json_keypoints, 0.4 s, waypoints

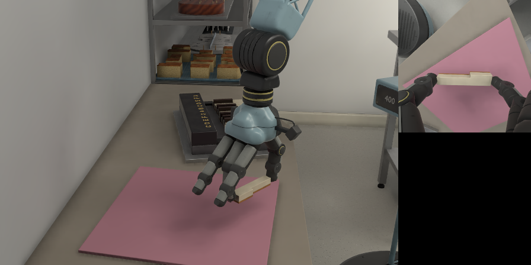R 654 73 109, 3 1 -100, 94 34 3, 106, tips 0 -66 176, 30 126 156, 0 63 179, -30 127 155. Base. Camera 1117 880 610, -36 -85 -39, -92 39 0
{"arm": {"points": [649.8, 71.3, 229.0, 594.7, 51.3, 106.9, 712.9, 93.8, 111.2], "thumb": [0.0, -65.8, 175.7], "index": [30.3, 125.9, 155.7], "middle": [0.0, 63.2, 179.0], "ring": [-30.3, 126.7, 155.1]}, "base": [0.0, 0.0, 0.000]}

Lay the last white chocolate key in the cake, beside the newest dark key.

{"arm": {"points": [613.2, 3.6, 241.6, 566.3, 24.3, 119.8, 667.9, -19.6, 123.6], "thumb": [0.0, -62.4, 176.0], "middle": [0.0, 56.0, 179.6], "ring": [-30.3, 126.7, 155.0]}, "base": [0.0, 0.0, -0.001]}
